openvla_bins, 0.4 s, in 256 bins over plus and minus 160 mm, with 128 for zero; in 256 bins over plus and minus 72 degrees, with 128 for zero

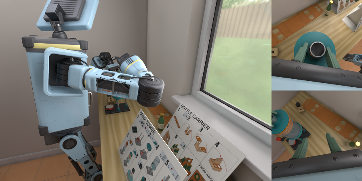R -13 -65 944, 22 46 86, 94 13 -31, 54. L -138 -105 1136, 54 84 -3, -57 34 -75, 50. Base. Camera 641, -1 -92 -40

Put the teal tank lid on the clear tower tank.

128 128 128 128 128 128 124 128 126 127 129 128 128 141 128 128 128
